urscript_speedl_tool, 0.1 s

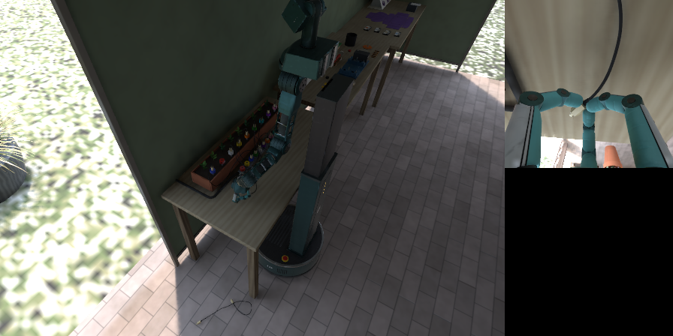R -85 1293 973, -10 99 -4, 49 1 -87, 6, tips 0 -19 137, 4 2 135, -9 5 135. Base. Camera 2154, -1 73 68, 100 1 0

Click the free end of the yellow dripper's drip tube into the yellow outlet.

speedl(in_tool([-0.002, -0.016, -0.064, 0.01, 0.12, -0.18]), a=5)
rq_move(255)
set_thumb([0.000, 0.000, 0.000])
set_index([0.000, 0.000, 0.000])
set_middle([0.000, 0.000, 0.000])
set_base([0.000, 0.000, 0.00])
